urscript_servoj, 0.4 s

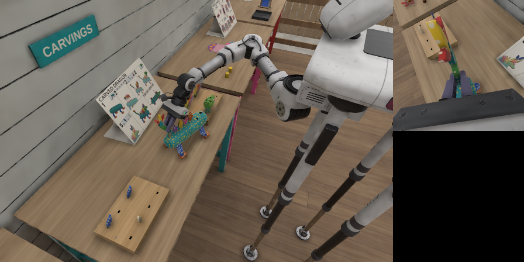R joints 44 105 -96 116 -72 41 -13, 694 237 194, 12 60 -79, 98 -19 1, 11. Torso joints 671. Base. Camera 217 802 933, 34 -60 -72, -86 -51 2
servoj([0.7671, 1.8248, -1.6782, 2.0270, -1.2502, 0.7230, -0.2294])
rq_move(230)
set_torso([0.671])
set_base([0.000, 0.000, 0.0000])

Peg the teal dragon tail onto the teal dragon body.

servoj([0.7625, 1.8153, -1.6999, 2.0286, -1.2709, 0.7071, -0.2258])
rq_move(255)
